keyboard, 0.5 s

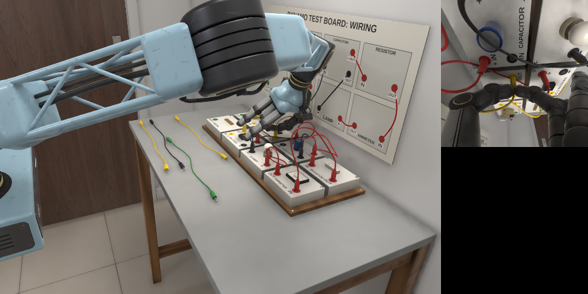R 177 427 959, -22 92 33, -94 -10 -33, 0, tips 0 -14 159, 30 111 168, 0 9 161, -30 111 168. Camera 503, 0 46 89, 100 0 0

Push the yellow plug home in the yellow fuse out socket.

> f4 thumb 0 1 -1 index 0 -7 4 ring 0 -8 4
